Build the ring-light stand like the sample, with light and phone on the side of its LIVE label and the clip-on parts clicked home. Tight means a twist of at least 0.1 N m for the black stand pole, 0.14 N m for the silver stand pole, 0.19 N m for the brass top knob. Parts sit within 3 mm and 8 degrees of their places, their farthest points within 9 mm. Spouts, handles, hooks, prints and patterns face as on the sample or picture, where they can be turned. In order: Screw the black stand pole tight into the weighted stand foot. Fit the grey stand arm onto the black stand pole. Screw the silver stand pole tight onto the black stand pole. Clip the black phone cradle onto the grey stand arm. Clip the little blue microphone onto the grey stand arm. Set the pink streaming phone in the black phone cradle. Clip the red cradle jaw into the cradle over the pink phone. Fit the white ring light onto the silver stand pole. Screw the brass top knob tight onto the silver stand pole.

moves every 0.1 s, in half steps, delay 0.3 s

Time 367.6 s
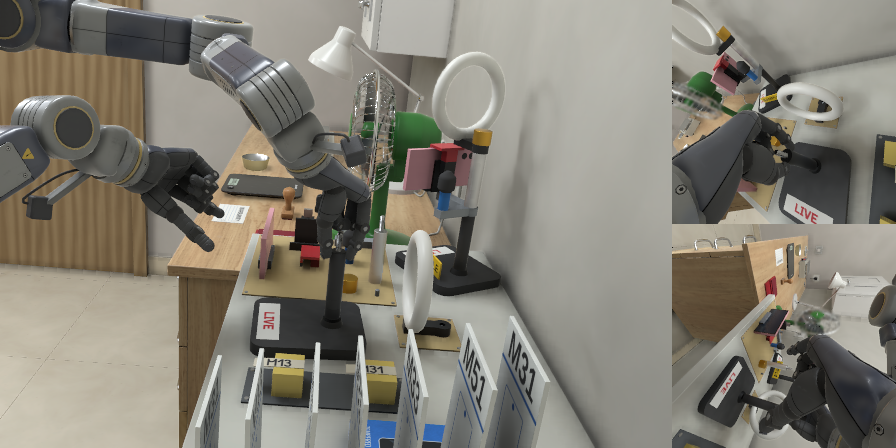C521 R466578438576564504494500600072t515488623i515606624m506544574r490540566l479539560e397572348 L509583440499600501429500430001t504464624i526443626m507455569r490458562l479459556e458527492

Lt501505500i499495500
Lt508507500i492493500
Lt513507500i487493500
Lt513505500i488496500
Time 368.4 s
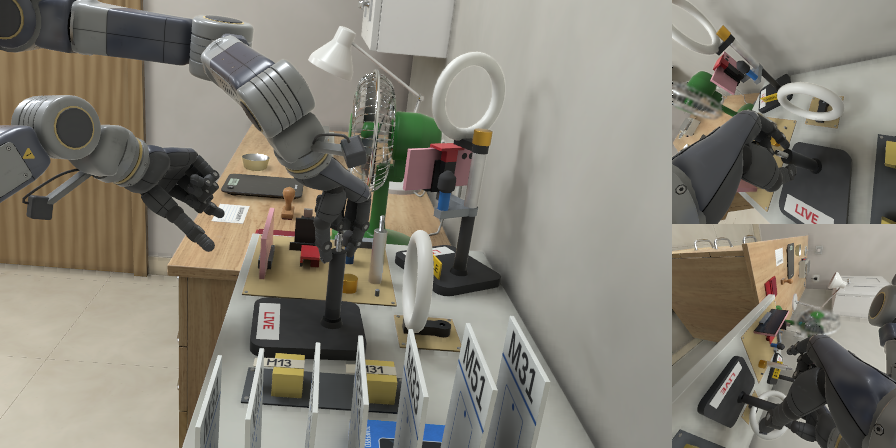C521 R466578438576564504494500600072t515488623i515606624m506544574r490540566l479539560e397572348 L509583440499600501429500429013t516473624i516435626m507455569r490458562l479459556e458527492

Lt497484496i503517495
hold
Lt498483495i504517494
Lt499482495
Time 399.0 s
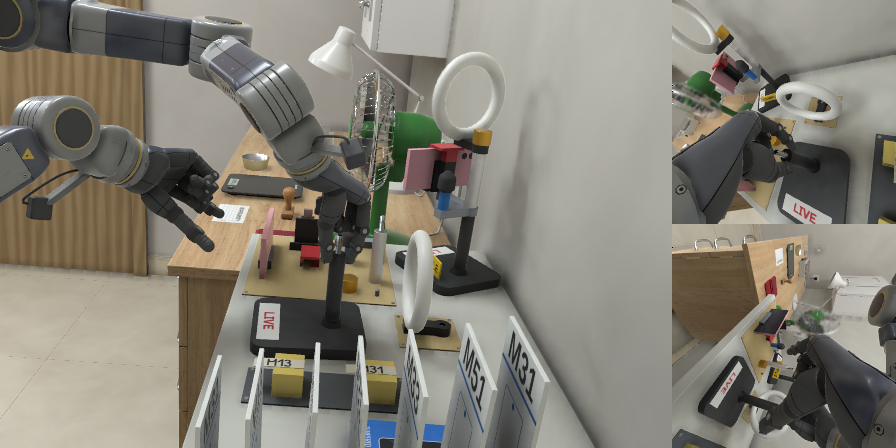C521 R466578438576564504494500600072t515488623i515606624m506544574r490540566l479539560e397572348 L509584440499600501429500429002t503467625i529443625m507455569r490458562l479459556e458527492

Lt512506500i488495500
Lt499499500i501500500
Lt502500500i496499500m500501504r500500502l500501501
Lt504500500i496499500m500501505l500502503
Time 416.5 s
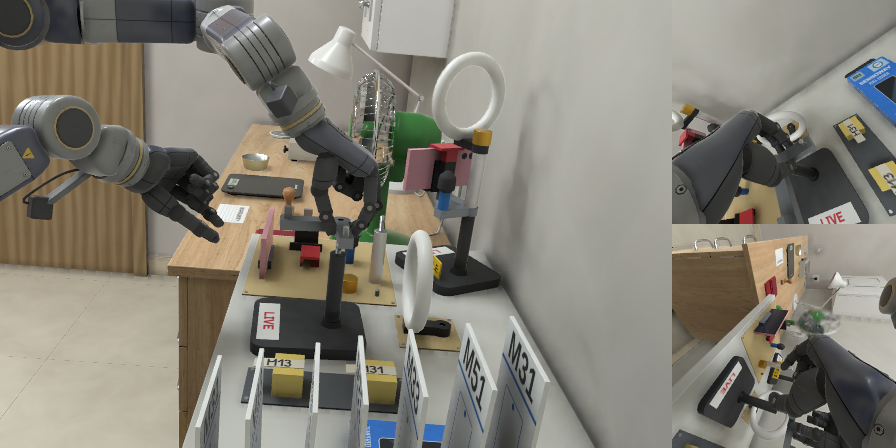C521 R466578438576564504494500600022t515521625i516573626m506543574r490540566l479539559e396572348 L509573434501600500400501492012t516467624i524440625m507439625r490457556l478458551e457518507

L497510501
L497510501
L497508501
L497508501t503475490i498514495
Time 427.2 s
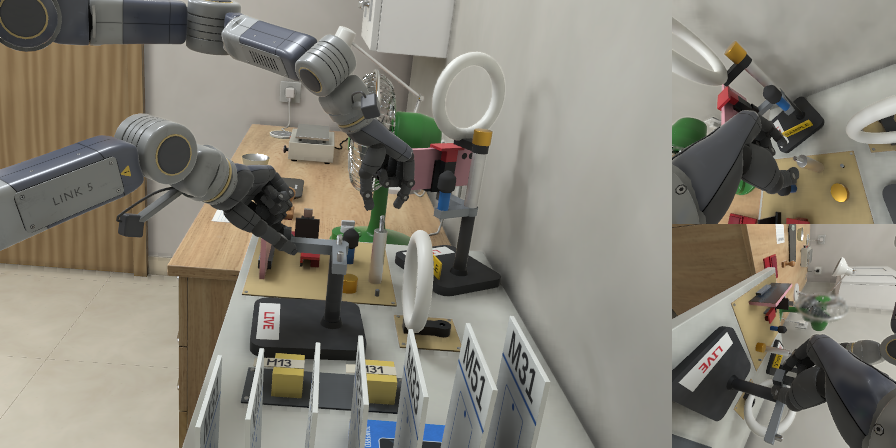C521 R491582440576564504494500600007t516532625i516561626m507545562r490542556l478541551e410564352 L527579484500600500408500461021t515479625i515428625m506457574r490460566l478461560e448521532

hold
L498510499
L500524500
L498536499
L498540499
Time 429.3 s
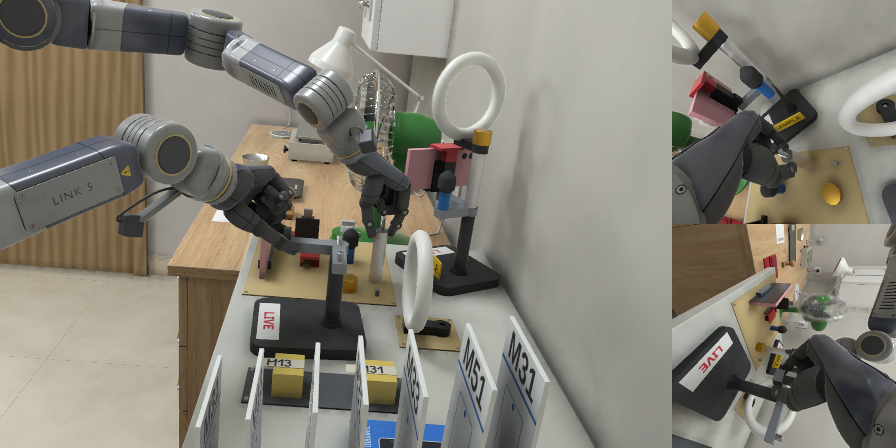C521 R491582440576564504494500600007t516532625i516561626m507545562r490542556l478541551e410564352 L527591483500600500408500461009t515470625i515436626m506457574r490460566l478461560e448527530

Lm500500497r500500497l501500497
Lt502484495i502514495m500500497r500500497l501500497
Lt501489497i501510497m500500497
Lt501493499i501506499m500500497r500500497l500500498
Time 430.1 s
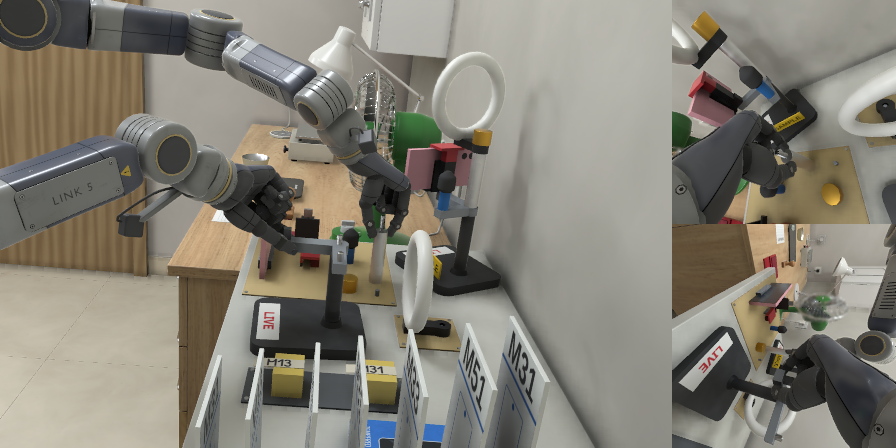C521 R491582440576564504494500600007t516532625i516561626m507545562r490542556l478541551e410564352 L527591483500600500408500461008t515469625i515437626m506456568r490460559l479460554e448527530

L493460491m500499499r500498499l500499500
L489448478
L482438458t501491497i501509497e511468483
L473434442t501490497i501510497m500500499r499499499l500500499e516462472
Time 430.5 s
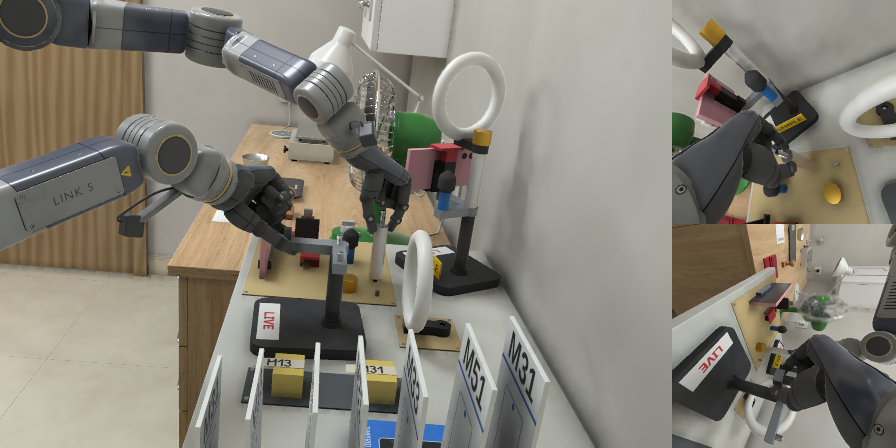C521 R491582440576564504494500600007t516532625i516561626m507545562r490542556l478541551e410564352 L527586483500600500408500461008t515469625i516437626m506456565r490459558l479459553e448525531

L471432432t501488497i502511497e518468464
L470436430t501487496i502512496m500500498r500500499e518472460
L469438432t501486496i502514496r500500499l500499499e518468455
L468440429t501485495i502515495e517470453
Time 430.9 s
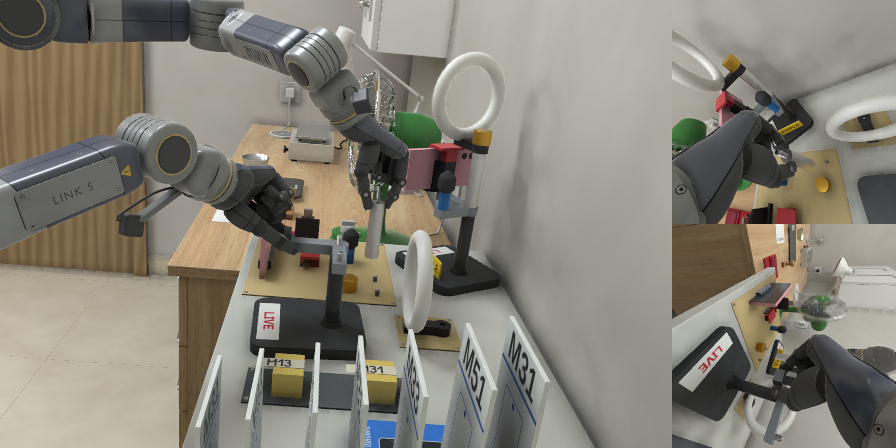C521 R491582440576564504494500600007t516532625i516561626m507545562r490542556l478541551e410563353 L522572471501600500408500461008t515469625i515437625m507455564r490457557l478459552e451518526

L469440427498500499500e516472448
R496500499 L466444428e512470447
L466448428
L469456432
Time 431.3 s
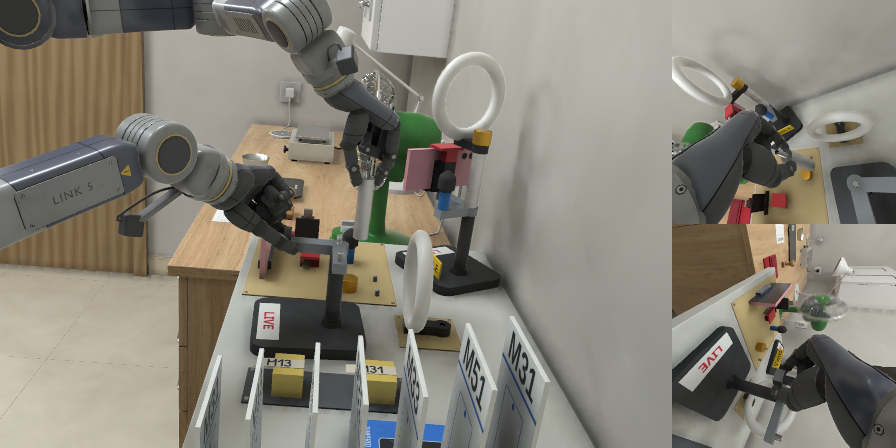C521 R491582440576564504494500600007t516532625i516561626m507545562r490542556l478541551e410564352 L515559456501600499408501461007t515468624i516437625m507455563r490457556l478458551e454511516

L478478448
L485496468
L492504488
L496502499
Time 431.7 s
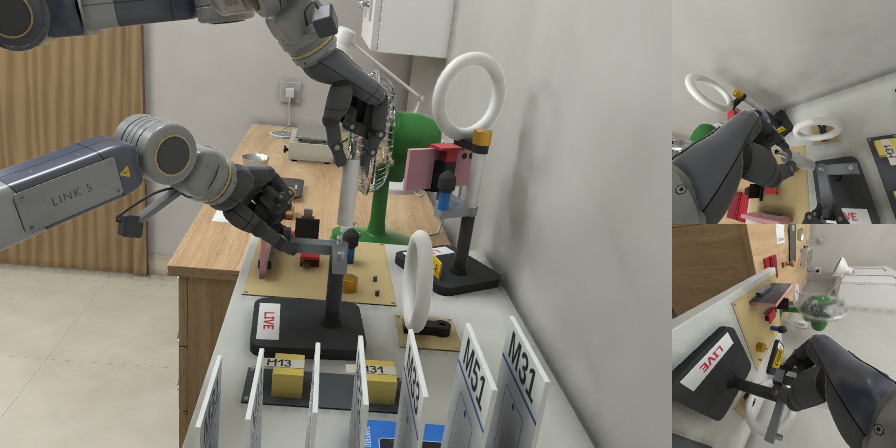C521 R491582440576564504494500600007t515532625i516561626m507545562r490542556l478541551e410564352 L509551441501600499408501461007t515468624i516437625m507455563r490457556l478458551e456506505

hold
Rt500513496r500501500
hold
hold
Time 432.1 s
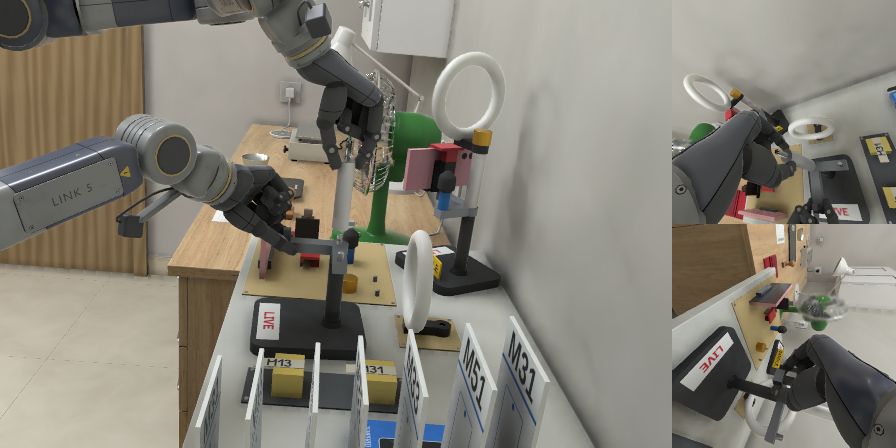C521 R491582440576564504494500600007t515532625i516561626m507545562r490542556l478541551e410564352 L508552440501600499408500461007t515468624i516437625m507455563r490457556l478458551e456507504

hold
L499500504
hold
L497498501
hold
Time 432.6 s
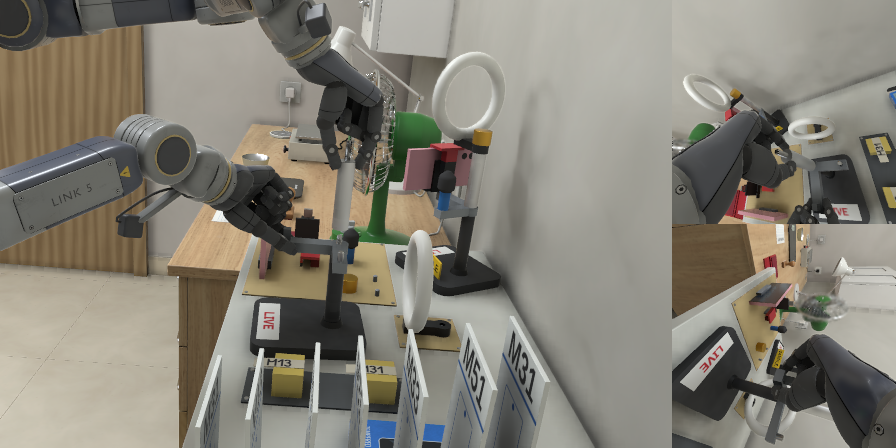C521 R491582440576564504494500600007t515532625i516562626m507545562r490543556l478541551e410564352 L509552440501600499408500461007t515468624i516437625m507455563r490457556l478458551e456507504

hold
L496500500
L496502500501500498500
L497506501t503486496
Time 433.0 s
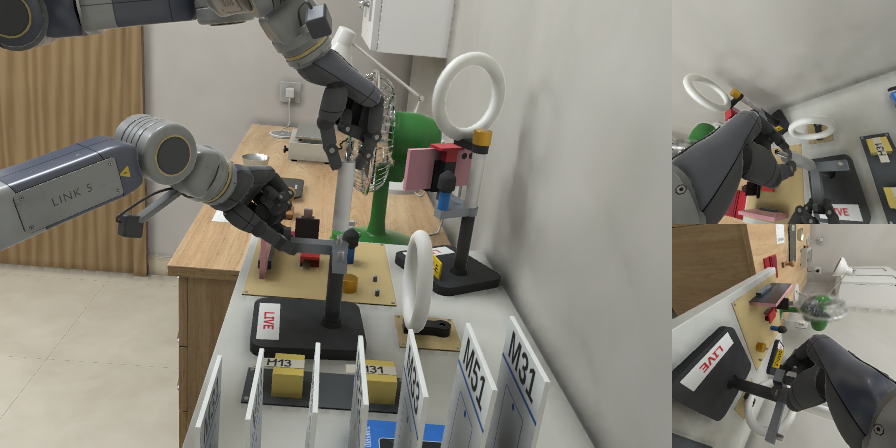C521 R491582440576564504494500600007t515532625i516562626m507545562r490543556l478541551e410564352 L509552440501600499408500461007t515468624i516437625m507455563r490457556l478458551e456507504

L498508499
L496508499
L496508499
L497508501
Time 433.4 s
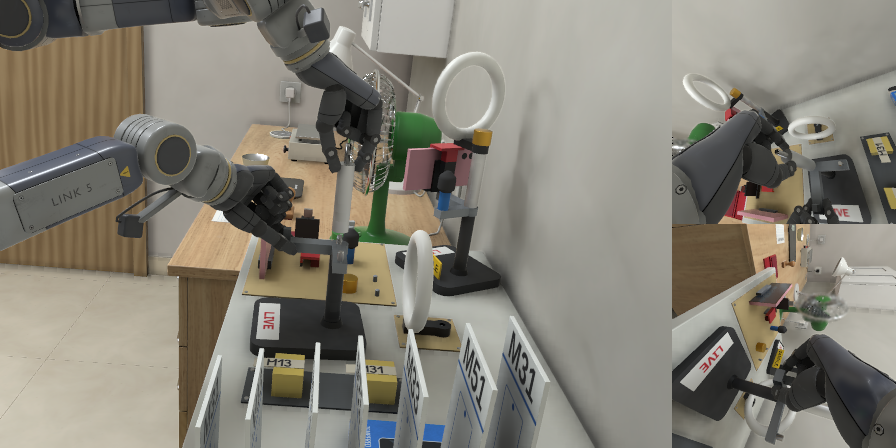C521 R491582440576564504494500600007t515532625i516562626m507545562r490543556l478541551e410564352 L508553440501600499408501461007t516469624i516437625m507455563r490457556l478458551e456508504

L497508501e501498498
L497508501
L497510501t500486496
L497510501502500501500
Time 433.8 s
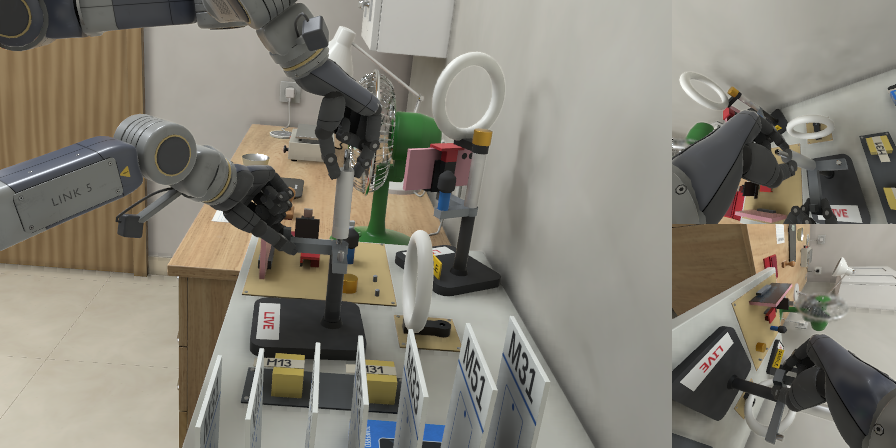C521 R491582440576564504494500600007t515532625i516562626m507545562r490543556l478541551e410564352 L508555440502600499408501461007t517469624i516437625m507455563r490457556l478458551e456508504

hold
L500500500500500500500
L499500502
hold
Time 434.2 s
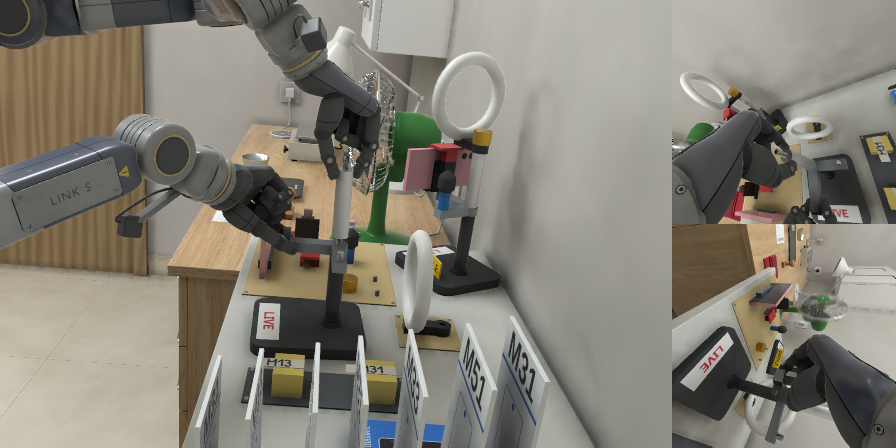C521 R491582440576564504494500600007t515532624i516562626m507545562r490543556l478541551e410564352 L508555440502600500408502461007t516469624i516437625m507455563r490457556l478458551e456508504

hold
hold
hold
hold
hold
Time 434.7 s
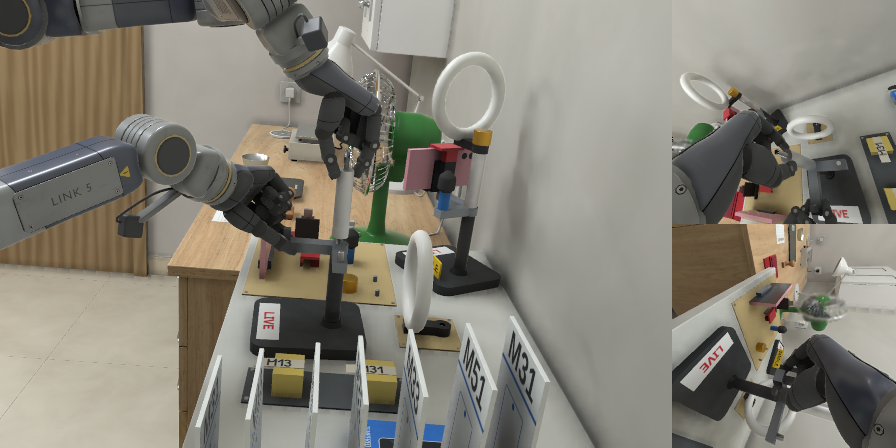C521 R491582440576564504494500600006t515532624i516562626m507545562r490543556l478541551e410564352 L508555440502600500408502461007t516469624i516437625m507455563r490457556l478458551e456508504

L497502501501500503500
L497504501
hold
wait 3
L497500501
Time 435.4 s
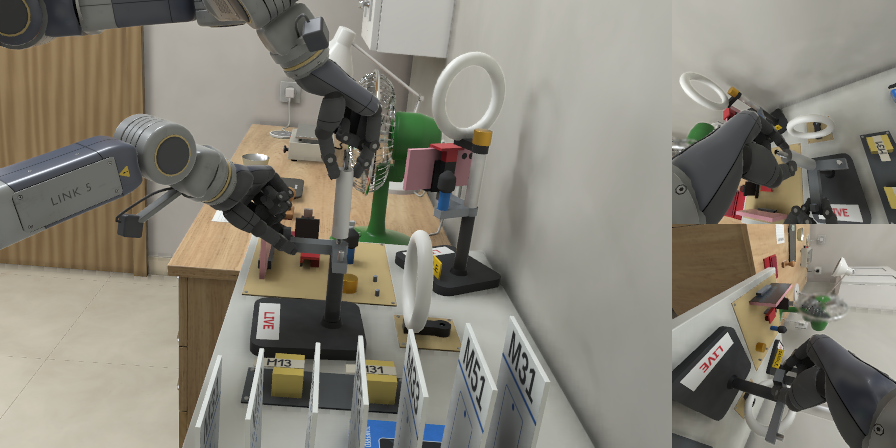C521 R491582440576564504494500600006t515532624i516562626m507545562r490543556l478541551e410564352 L508555440501600500408501461007t516469624i516437625m507455563r490457556l478458551e457508504

L497494501
L497490501
L497488501
hold
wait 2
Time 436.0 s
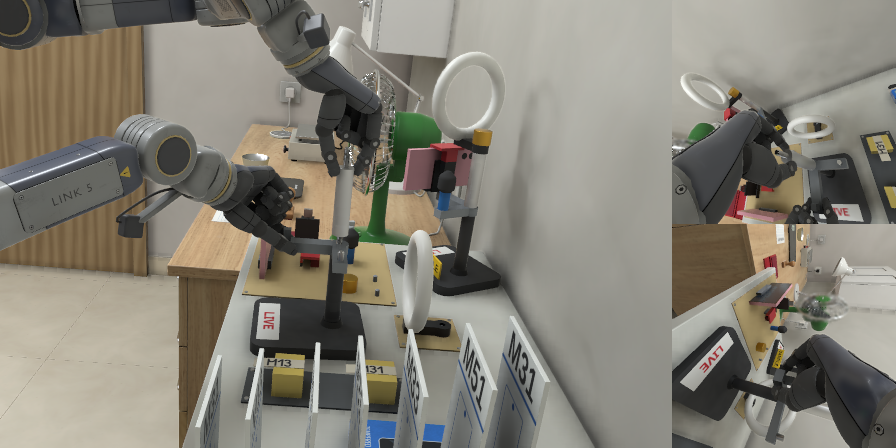C521 R491582440576564504494500600006t515532624i516562626m507545562r490543556l478541551e410564352 L508553440501600500408501461007t516469624i516437625m507455563r490457556l478458551e456507504

hold
L498500499
L500502500499500502500
L499506502
L497508501
L497508501
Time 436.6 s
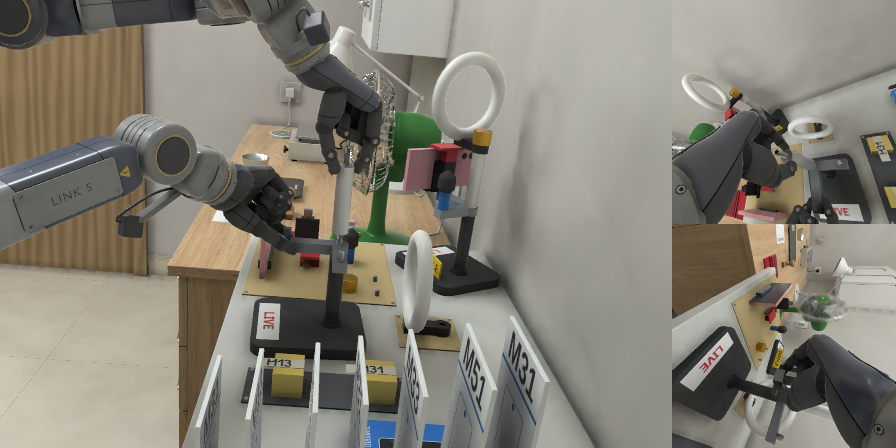C521 R491582440576564504494500600006t515532624i516562626m507545562r490543556l478541551e410564352 L508553440500600500408500461007t516469624i516437625m507455563r490457556l478458551e456507503

L497506501
L497506501
L498504499
hold
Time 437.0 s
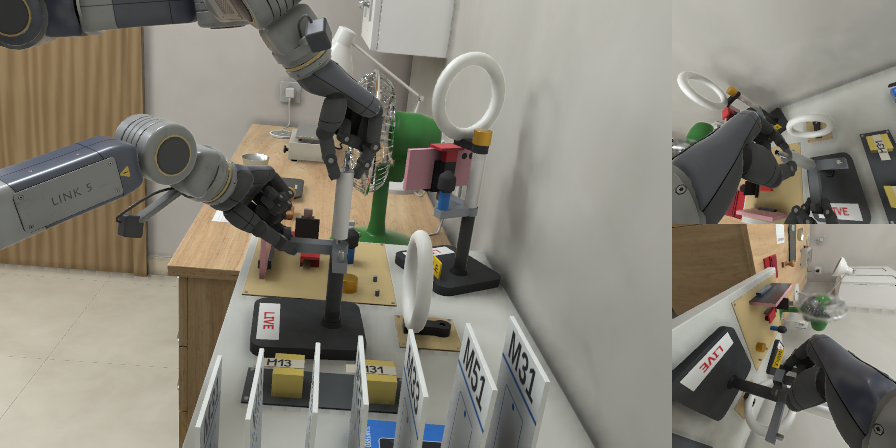C521 R491582440576564504494500600006t515532624i516562626m507545562r490543556l478541551e410564352 L508555440500600500408500461007t516469624i516437625m507455563r490457556l478458551e457508504

hold
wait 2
R498500499500498500500
R499500497500496500500
R498498495500494500500
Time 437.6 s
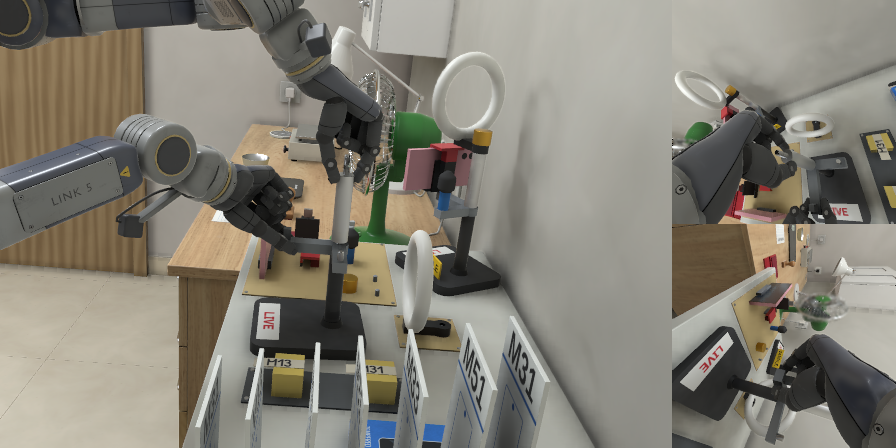C521 R491582440576564504494500600006t515532624i516562626m507545562r490543556l478541551e410564352 L509556440500600500408500461007t516469624i516438625m507455563r490457556l478458551e457509504

R498498495500494500500
Lt500485495i502514496
hold
hold
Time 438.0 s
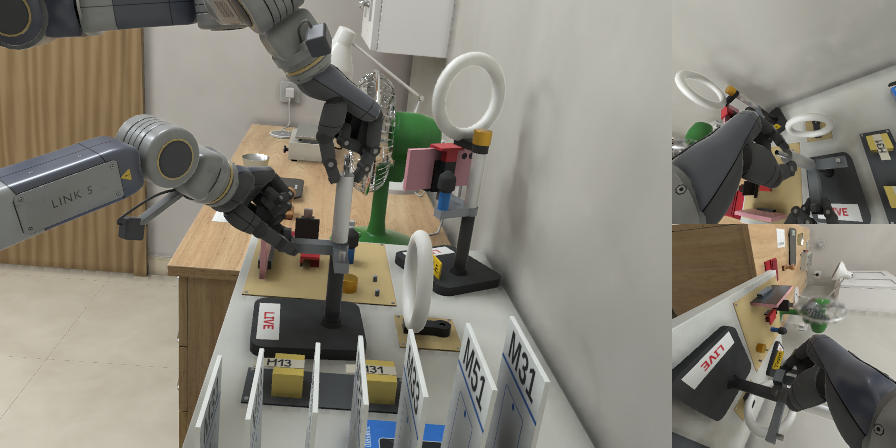C521 R491582439576564507490500600006t515532624i516562626m507545562r490543556l478541551e410563351 L509556440500600500408500461007t516469624i516437625m507455563r490457556l478458551e457509504

Rt502512497i502487496 Lt501493498i501508498m500500501r500500501l500500501
L497498501t500504500i500496500m500500502r500501502
Lt500505500m500500503r500501503l500501502
Lt501504500m500500503l501501502
Li499498500r500500502
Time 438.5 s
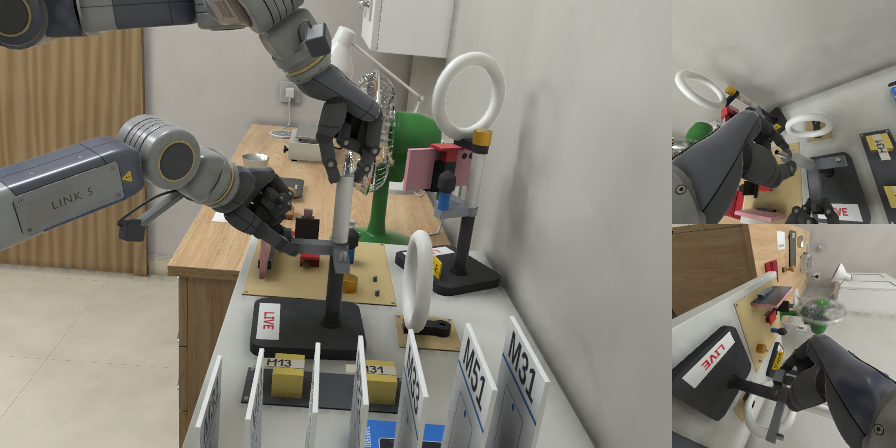C521 R491582439576565508490500600007t515532625i516561626m506545562r490543556l478541551e410563351 L509556440500600500408500461008t516469624i516437626m507455563r490457557l478458552e457509504

Lm500500502l501500501
Lt501498500i499501500r500500501l500500501
Lt501493499i501507499m500500502r500500501l500500501
Lt501485497i502515497r500500501l500500501
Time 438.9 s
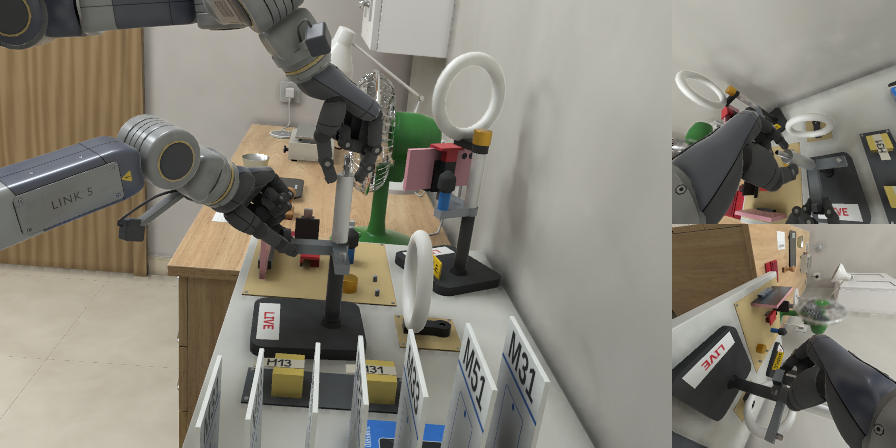C521 R491582439576565508490500600007t516531625i516561626m507545562r490543556l478541551e410563351 L509556440500600500408500461015t517474624i515432626m507456567r490458560l478459554e457509504

Lt501482496i503518495r500500501
Lt497484496i503517495
Lm500500501
Lt496484495r500500501l500500501
Lt497483495i503517494
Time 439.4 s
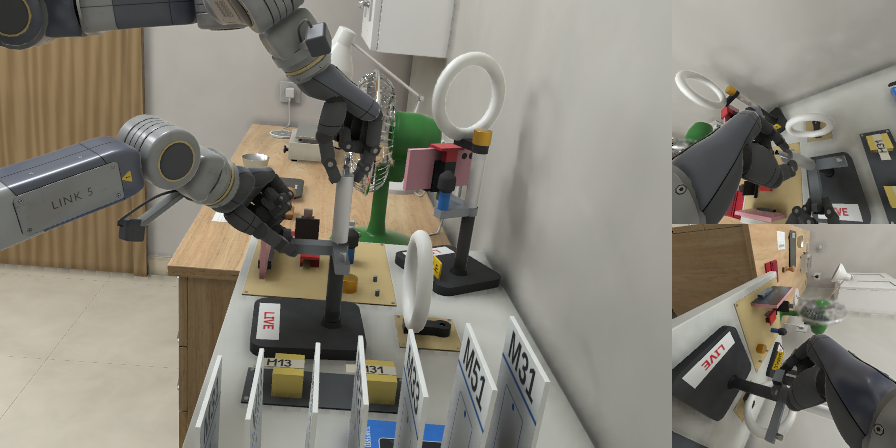C521 R491582439576565508490500600007t516531625i516561626m507545562r490543556l478541551e410563351 L509556440500600500408500461007t517468624i516437625m507456569r490458561l478459555e457509504

Lt498482495
Lt499481496i503518494
R497498501 Lt501480496i502518494l501500500
hold
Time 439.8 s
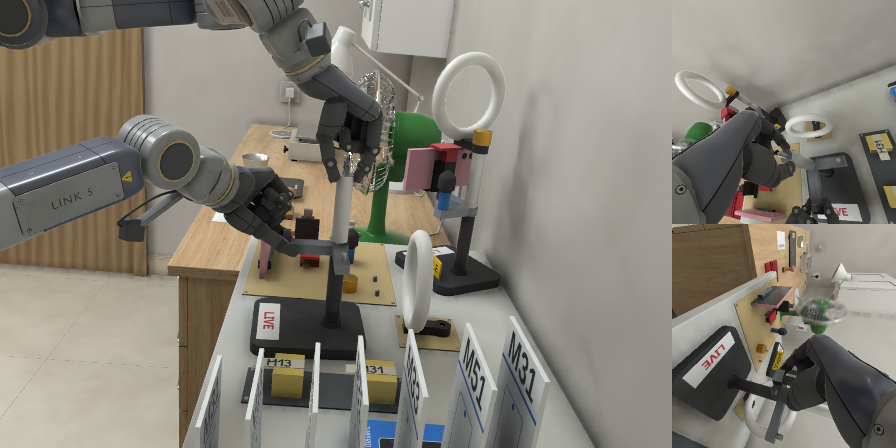C521 R491582439576565508490500600007t516531625i516561626m507545562r490543556l478541551e410563351 L509556440500600500408500461006t512468624i519438626m507456569r490458562l478459556e457509504

Lt505481496i499517494
Lt497498500i503502500
Lt496502500i505498500
hold
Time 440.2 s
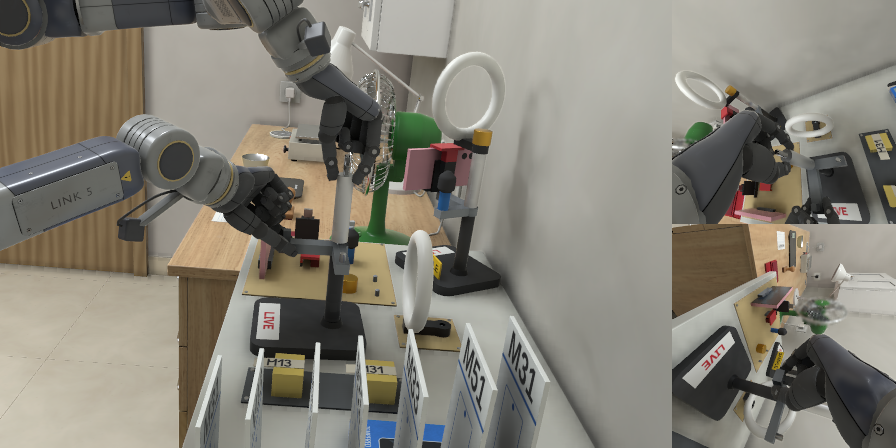C521 R491582439576565508490500600007t516531625i516561626m507545562r490543556l478541551e410563351 L508556439500600500408500461001t505464624i525441625m507456569r490458562l478459556e457509504

Lt501505500i500495500
Lt508507500i493493500
Lt513507500i487493500
Rt500513496 Lt513505500i487495500
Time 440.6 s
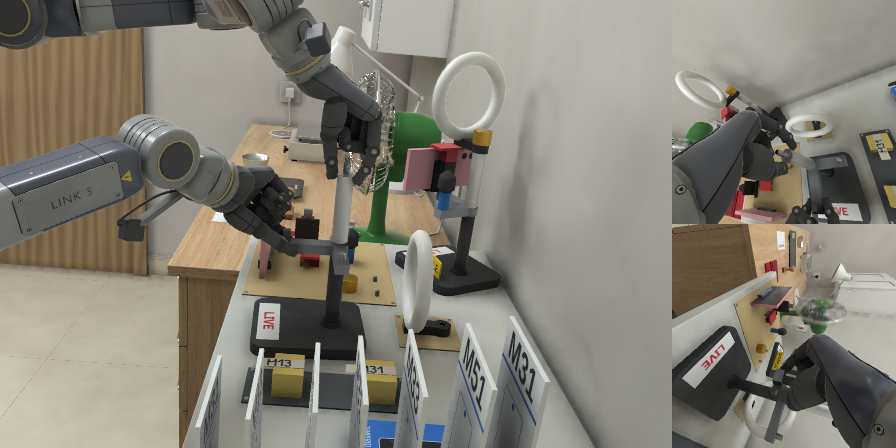C521 R491582439576565508490500600007t516531625i516561626m507545562r490543556l478541551e410563351 L509556440500600500408500461003t501466624i530440625m507456569r490458562l479459556e457509504

Lt508498499i492502499
Lt504489498i499511498
Lt501483496i502518496
Lt497484496i502517496
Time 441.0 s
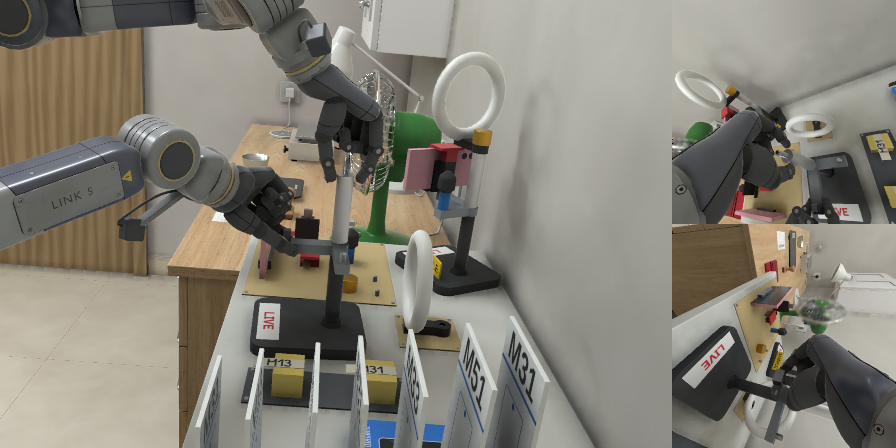C521 R491582439576565508490500600007t515532625i516561626m506545562r490543556l478541551e410563351 L509556440500600500408500461014t515473625i516433625m507456569r490458562l479459556e457509504

Li503517495
Lt497484495
Lt499483495i504517494
Lt500482495
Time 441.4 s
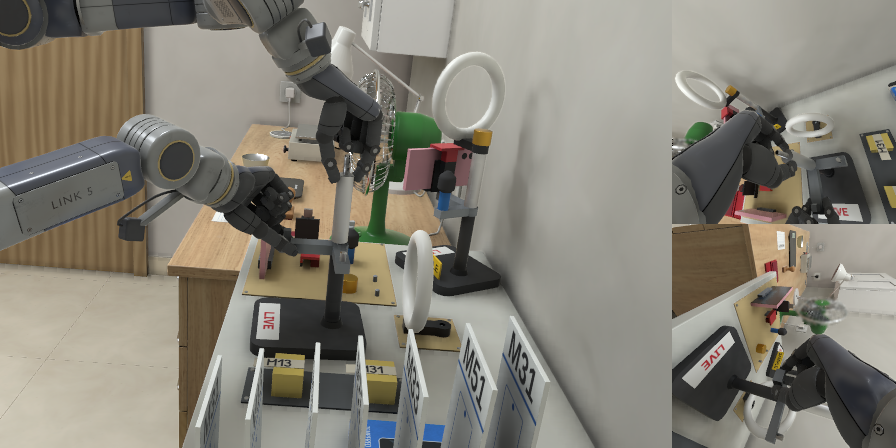C521 R491582439576565508490500600007t515532625i516562626m507545562r490543556l478541551e410563351 L509556440500600500408500461007t515469624i515437625m507456569r490458562l479459556e457509504

Lt500481495i503517494
Lt501480496i502517494
Li501518494
Lt504481496
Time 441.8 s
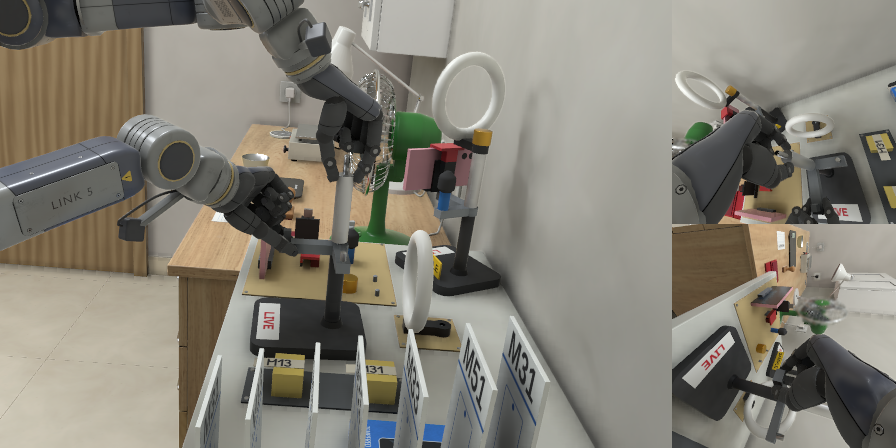C521 R491582439576565508490500600007t515532625i516562626m507545562r490543556l478541551e410563351 L509556440500600500408500461006t510468624i519439625m507456569r490458562l479459556e457509504

Lt498497500i503502500
Lt497500500i504499500
Lt496502500i505498500
Lt499503500i502497500
